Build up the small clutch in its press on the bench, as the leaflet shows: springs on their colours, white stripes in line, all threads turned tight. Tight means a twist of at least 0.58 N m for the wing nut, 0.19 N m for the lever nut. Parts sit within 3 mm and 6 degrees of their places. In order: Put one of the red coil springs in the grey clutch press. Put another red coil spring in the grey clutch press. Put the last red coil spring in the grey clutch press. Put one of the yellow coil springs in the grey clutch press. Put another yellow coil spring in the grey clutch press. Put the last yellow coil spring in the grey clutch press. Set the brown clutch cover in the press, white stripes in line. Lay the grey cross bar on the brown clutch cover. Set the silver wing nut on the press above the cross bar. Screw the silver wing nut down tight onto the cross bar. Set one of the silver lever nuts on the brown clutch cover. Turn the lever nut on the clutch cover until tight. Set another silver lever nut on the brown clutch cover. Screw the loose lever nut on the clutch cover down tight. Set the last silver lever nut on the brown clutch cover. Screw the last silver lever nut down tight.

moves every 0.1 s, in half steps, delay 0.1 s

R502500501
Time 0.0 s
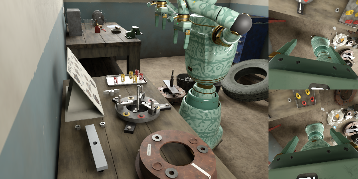C526 R541554601501600500472500596110e542509673 L563565525499600500473500596110e618529483

L502498501 B501501500
L502498501 B502505501
R500498500 B505510502
B508515504
B510519505
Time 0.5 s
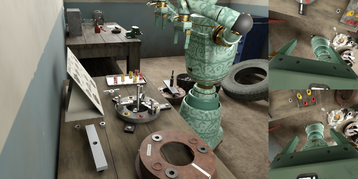C526 R540554598501600500472500596110e541509670 L563564522499600500472500596110e618529481

B512524505
B514528506
B516532507
B518536509
B520539509
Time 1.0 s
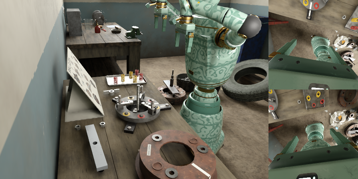C526 R538554579501600500470500595110e537509653 L562564504499600500470500595110e618529465

B521542510
B522545510
B524548511
B525549511
B525550511
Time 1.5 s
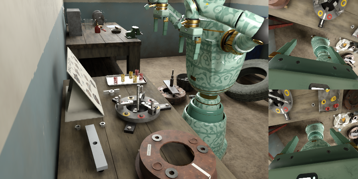C526 R535554548501600500466500594110e531509623 L562564474499600500466500594110e620529438

B525551511
B526551512
B525550512
R500500500 B525550512
B525549511
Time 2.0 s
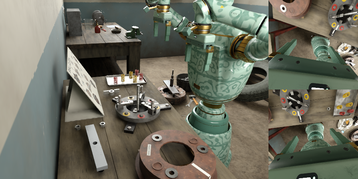C526 R533554513501600500462500592110e526509587 L563565440500600500462500593110e622529407

B524548511
B523546510
B522544510
B520540509
B518537509
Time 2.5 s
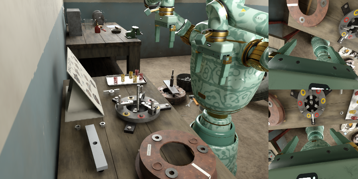C526 R532554480501600500458500591110e523509554 L565565408499600500458500591110e626529378

B517533508
B515529507
B513526506
B511522505
B509517504
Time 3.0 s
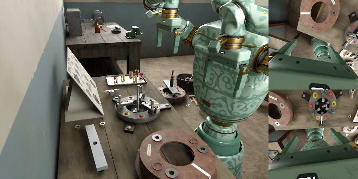C526 R533554459501600500456500590110e521509531 L568565388500600500456500590110e629529358

B506512502
B503507501
hold
hold
hold
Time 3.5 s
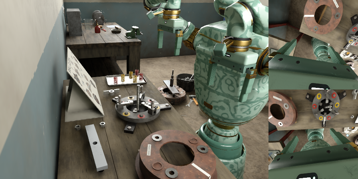C526 R533554454501600500455500589110e521509524 L568565383499600500455500590110e631529351

hold
hold
hold
hold
R489502520500504500460
R475504543500508500460
